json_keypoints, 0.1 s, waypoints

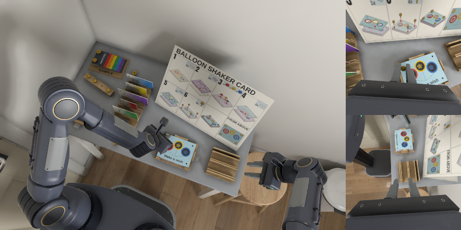R 434 -349 186, -4 50 -87, 100 7 -1, 27. L 454 -16 73, 51 -17 -84, -33 -95 0, 13. Base. Camera 177 -126 1109, 33 11 -94, 41 -91 4
{"right": {"points": [439.3, -408.7, 289.9, 411.2, -350.6, 186.1, 457.6, -347.2, 185.8]}, "left": {"points": [393.3, 4.9, 174.5, 448.8, -31.5, 73.2, 459.5, -0.4, 73.2]}, "base": [0.0, 0.0, 0.000]}

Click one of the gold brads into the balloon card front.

{"right": {"points": [440.3, -408.6, 289.7, 411.0, -350.5, 186.2, 457.4, -347.0, 185.5]}, "left": {"points": [399.9, 2.1, 164.8, 457.5, -28.1, 63.5, 464.0, -9.2, 63.5]}, "base": [-0.4, 0.3, 0.000]}
